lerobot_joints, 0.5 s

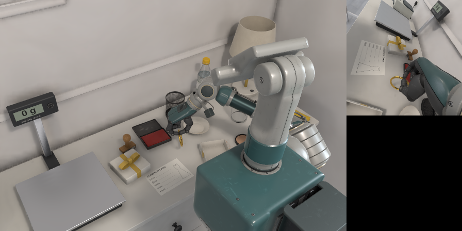R joints 36 45 -35 102 75 -74 -30, 521 -141 81, 0 0 -100, 44 90 0, 0, tips 18 37 106, 19 53 108, 6 44 64, -10 42 57, -22 41 52. Torso joints 748. Camera -224 409 965, 62 -44 -65, -56 -83 2
{"j1.pos": 36.3, "j2.pos": 45.4, "j3.pos": -34.7, "j4.pos": 102.4, "j5.pos": 74.9, "j6.pos": -73.6, "j7.pos": -29.5, "grip.pos": 0, "thumb_x.pos": 17.6, "thumb_y.pos": 36.8, "thumb_z.pos": 106.3, "index_x.pos": 19.4, "index_y.pos": 53.0, "index_z.pos": 107.8, "middle_x.pos": 6.3, "middle_y.pos": 44.3, "middle_z.pos": 64.2, "ring_x.pos": -10.4, "ring_y.pos": 42.4, "ring_z.pos": 57.1, "little_x.pos": -21.8, "little_y.pos": 41.4, "little_z.pos": 51.7, "t1.pos": 748.2}

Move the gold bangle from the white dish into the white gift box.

{"j1.pos": 26.0, "j2.pos": 56.5, "j3.pos": -27.2, "j4.pos": 115.9, "j5.pos": 71.2, "j6.pos": -67.3, "j7.pos": -12.6, "grip.pos": 0, "thumb_x.pos": 18.3, "thumb_y.pos": 40.8, "thumb_z.pos": 104.1, "index_x.pos": 19.9, "index_y.pos": 49.4, "index_z.pos": 105.7, "middle_x.pos": 6.3, "middle_y.pos": 44.4, "middle_z.pos": 64.2, "ring_x.pos": -10.6, "ring_y.pos": 42.7, "ring_z.pos": 57.0, "little_x.pos": -21.1, "little_y.pos": 40.6, "little_z.pos": 52.3, "t1.pos": 748.3}
